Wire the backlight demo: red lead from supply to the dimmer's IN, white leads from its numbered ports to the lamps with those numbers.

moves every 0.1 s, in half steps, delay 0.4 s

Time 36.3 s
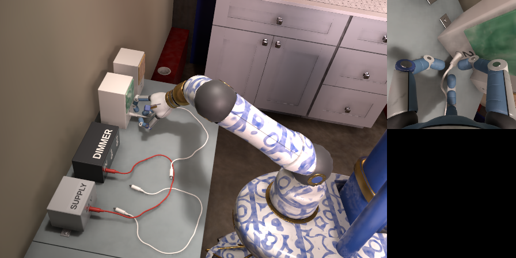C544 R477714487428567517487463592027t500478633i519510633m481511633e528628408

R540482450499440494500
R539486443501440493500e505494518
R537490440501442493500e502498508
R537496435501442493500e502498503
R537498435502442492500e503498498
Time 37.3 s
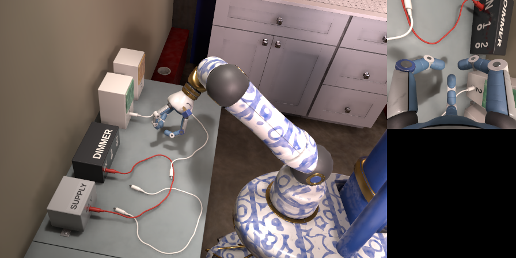C544 R497707458449575458416467542027t500478633i519510633m481511633e533621413

R520512450507440496500e493508476
R514510460505444497500e493510479
R508510470505448497500e491512484
R505510481503458498500e491510489
R504506491504470500500e493508492
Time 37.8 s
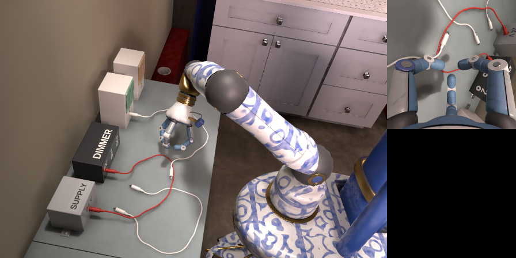C544 R505710442480580443405469490027t500478633i519510633m481511633e532621407

R501502497503484501500
hold
hold
R503500498509500500500
R506502499521500500500
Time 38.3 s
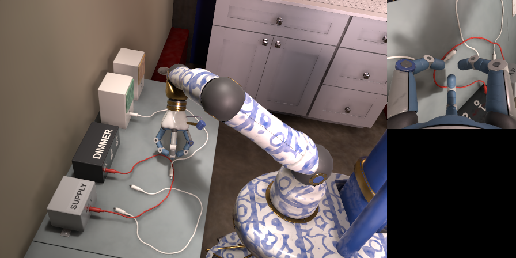C544 R507712437501582443414472458027t500478633i519510633m481511633e530624404

R508502498532500500500
R510504497541500500500e530482419
R511506496551500501500e537488399
R511510496556500501500e541498387
R510512497557500500500e540514381
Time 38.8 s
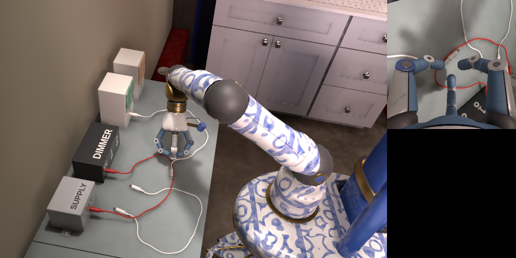C544 R508712437501589454414477454027t500478633i519510633m481511633e533621397

R508514498559500499500e539532379
R506514499556500501500e537544387
R504514500547500501500e533552403
R503516501535500501500
R502520499522500499500
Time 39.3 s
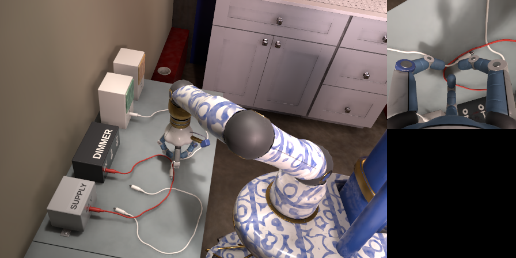C544 R510715438501600502414501449027t500478633i519510633m481511633e543622369

R500520500
R494518501503500501500
R487510501
R481504499
R478500498
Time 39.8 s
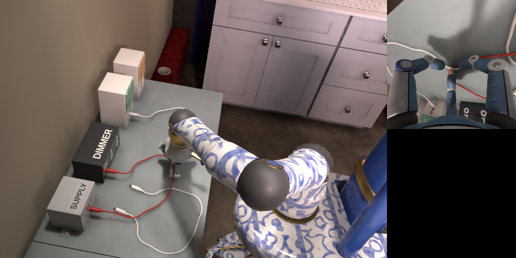C544 R511720438500596529414515452027t500478633i519510633m481511633e548632353

R477500499
R477500499
R479498500
R489484501497500499500e496498505
R498470501491500500500e500484512
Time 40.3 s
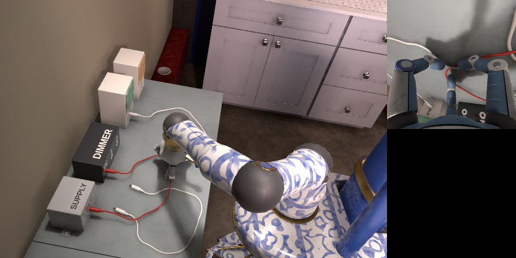C544 R506721438500596529414515452027t500478633i519510633m481511633e546634354

R503468501477500499500
R503474501461500499500
R498476504449500499500
R495476503443500500500e467454616
R493480504440500500500e462474620
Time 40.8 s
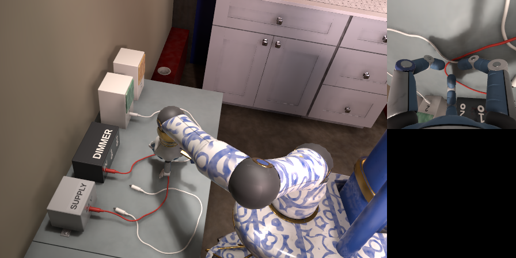C544 R504717438500598521414511451027t500478633i519510633m481511633e544631358

R491486505440500500500e461492621
R490492503443500500500e462508611
R490496503450502501500e466518598
R490500503461502499500e473522578
R492504502470500501500e480522557
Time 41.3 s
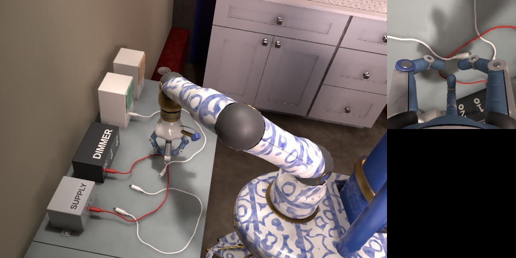C544 R502711438501596472414486451027t500478633i519510633m481511633e536621387

R496502500482500501500
hold
R500500500
hold
R501502497500502500500
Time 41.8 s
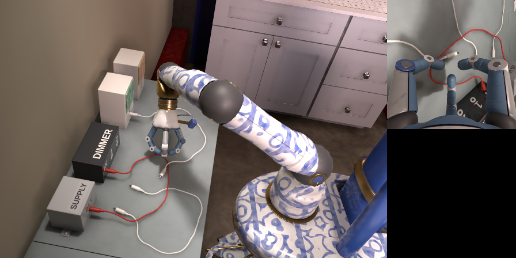C544 R500711437501582443414472458027t500478633i519510633m481511633e529625405

R499508482500510500500
R496516468502520499500
R495524459502532499500
R495530459503540501500e510490460
R497532467503538501500e507496464
